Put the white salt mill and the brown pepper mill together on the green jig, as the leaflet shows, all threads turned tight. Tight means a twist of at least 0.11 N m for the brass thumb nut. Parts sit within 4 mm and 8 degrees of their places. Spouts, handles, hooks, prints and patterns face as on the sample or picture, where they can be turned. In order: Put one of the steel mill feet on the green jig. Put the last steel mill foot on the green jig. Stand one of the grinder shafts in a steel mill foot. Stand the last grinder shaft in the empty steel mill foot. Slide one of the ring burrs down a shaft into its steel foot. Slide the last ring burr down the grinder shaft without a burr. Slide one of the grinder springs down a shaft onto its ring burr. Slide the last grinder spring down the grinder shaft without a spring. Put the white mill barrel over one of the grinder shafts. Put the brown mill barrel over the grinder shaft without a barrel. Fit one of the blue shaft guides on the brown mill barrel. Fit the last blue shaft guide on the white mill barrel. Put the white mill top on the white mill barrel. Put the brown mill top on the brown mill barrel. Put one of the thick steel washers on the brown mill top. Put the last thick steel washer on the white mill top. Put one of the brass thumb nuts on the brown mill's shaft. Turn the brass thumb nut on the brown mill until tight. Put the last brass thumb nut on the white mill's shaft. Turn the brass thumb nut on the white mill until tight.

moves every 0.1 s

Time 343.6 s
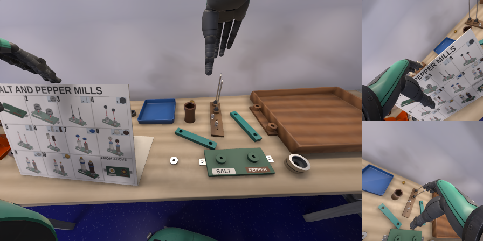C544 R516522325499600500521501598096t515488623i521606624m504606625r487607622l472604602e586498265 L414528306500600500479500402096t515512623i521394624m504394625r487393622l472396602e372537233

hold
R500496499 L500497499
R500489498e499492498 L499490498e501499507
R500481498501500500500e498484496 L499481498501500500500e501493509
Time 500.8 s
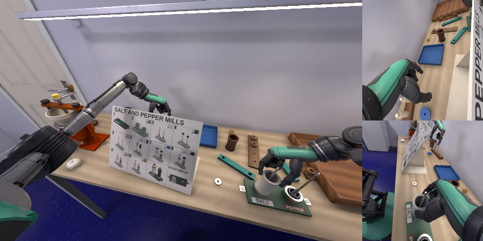C537 R572594298471591469427500568028t515517624i516574625m507545563r490543556l478542551e627535219 L475586370507599484408500462041t515492624i515415626m506457574r490460566l478461559e413557297

hold
hold
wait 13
Rt501510499i501490499
Rt500502500i500498500
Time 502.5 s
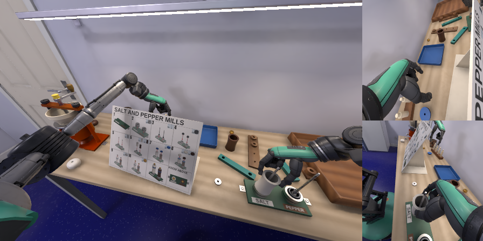C537 R572594298471591469427500568029t515516624i515575626m507545563r490543556l478542551e627535219 L475586370507599484408500462041t515492624i515415626m506457574r490460566l478461559e413557297

Rt500499500i500501500
Rt500499500i500501500
Rt500498500i500502500
Rt500498500i500502500
Rt500493500i500507500m500499503r500499502l500499502
Rt500495500m500499506r500497504l500499503
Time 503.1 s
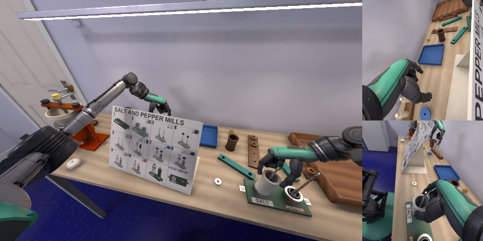C537 R572595298471591469427500568033t515514624i515578626m507545563r490543556l478542551e627535219 L475586370507599484408500462041t515492624i515415626m506457574r490460566l478461559e413557297

Rr500498506l501497504
Rm500500506r500500504l501499505
R502496502m500500506r500500503
R507487509r500500502l500500503
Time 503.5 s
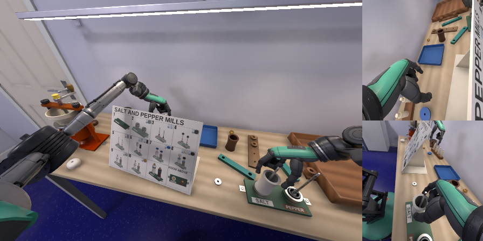C537 R572594298471591469427500568040t515509624i515583626m507544571r490541562l479540557e627535220 L475586370507599484408500462041t515492624i515415626m506457574r490460566l478461559e413557297

R512480516500501500500r500500502
R513483521500505500500r500500502l500500502
R509490523500510500500t500497500i500503500r500500502
R503497522500514500500l500500501
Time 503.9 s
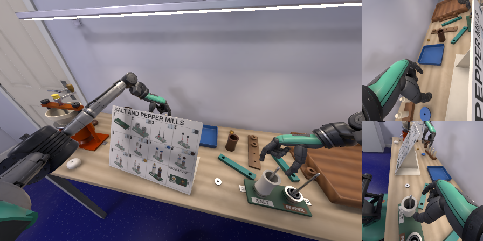C537 R576588306469591471432500573040t515509624i515584626m507544574r490541565l479539559e626534223 L475586370507599484408500462041t515492624i515415626m506457574r490460566l478461559e413557297

R498502520500517499500t500498500
R496505519500519499500
R495504519501519500500
R495504520501519500500
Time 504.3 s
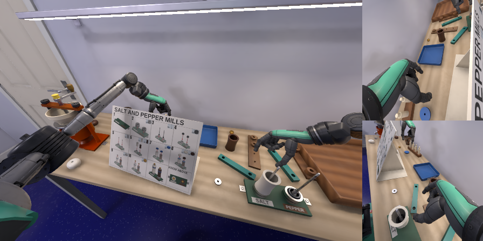C537 R575589315463591480453500588043t515507624i515586626m507544574r490541565l478539559e626534224 L475586370507599484408500462041t515492624i515415626m506457574r490460566l478461559e413557297

R495505520501519499500e499495505
R495505520501519499500
R495504519501519500500
R495505519500519500500
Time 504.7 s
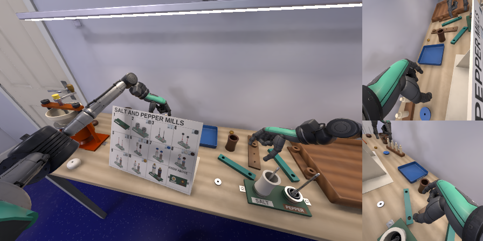C537 R573591323460591490476500597043t515507624i515586626m507544574r490541566l478539559e626533227 L475586370507599484408500462041t515492624i515415626m506457574r490460566l478461559e413558297

R495504519500519500500
R495504520501519500500
R495504519501519500500
R494504519501519500500e495493516
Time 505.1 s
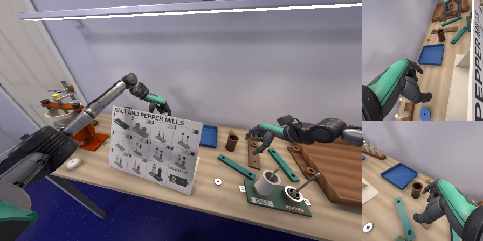C537 R571593333458591503507500600043t515507624i515586626m507544574r490541566l478539559e624531232 L475586370507599484408500462041t515492624i515415626m506457574r490460566l478461559e413558297

R494504520500519500500
R495504520500519500500
R495504520500520500500
R495504520501520500500
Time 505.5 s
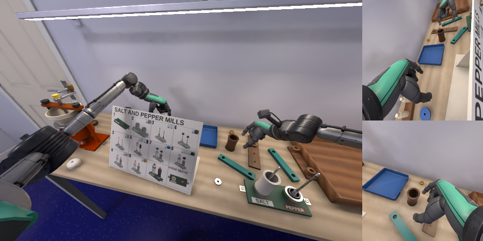C537 R569595341460591512530501595044t515507624i515586626m507544574r490541566l478539559e621530241 L475586370507599484408500462041t515492624i515415626m506457574r490460566l478461559e413557297

R495503519501518499500
R495502515501514500500
R497501510501510500500
R499501504
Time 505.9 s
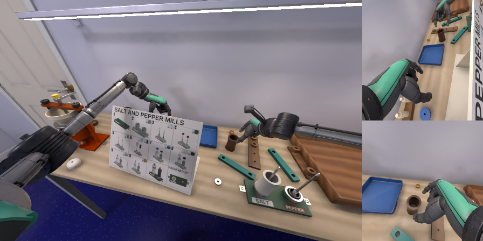C537 R567597349464591522553500585044t515507624i515586626m507544574r490541566l478539559e617532248 L475586370507599484408500462041t515492624i515415626m506457574r490460566l478461559e413557297

hold
hold
hold
hold
R495505504e495498508
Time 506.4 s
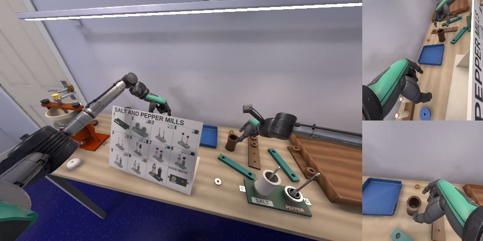C537 R567597349465591523554500584044t515507624i515586626m507544574r490541566l478539559e617532249 L475586370507599484408500462041t515492624i515415626m506457574r490460566l478461559e413557297

R490510507
R490513507499500500500
R493514504
R496513502
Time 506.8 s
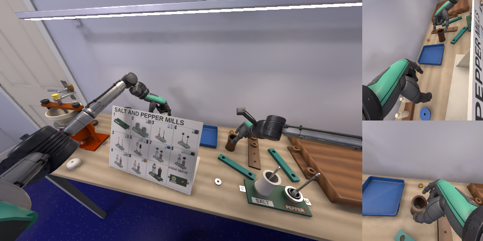C537 R563601352465591522554501584044t515507624i515586626m507544574r490541566l478539559e614533253 L475586370507598484408500462041t515492624i515415626m506457574r490460566l478461559e413557297

R499511500
R500506499
hold
hold
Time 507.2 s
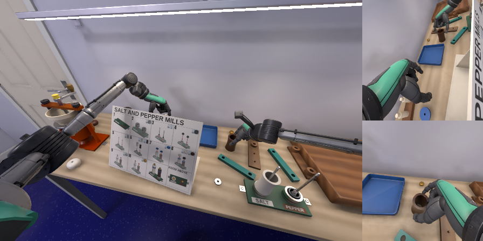C537 R563605352465591522554500584043t515507624i515586626m507544574r490541566l478539559e614535254 L475586370507599484408500462041t515492624i515415626m506457574r490460566l478461559e413557297

R500500500t500503500i500498500
Rt500505500i500496500
hold
Rt500504500i500496500
Rt500503500i500495500
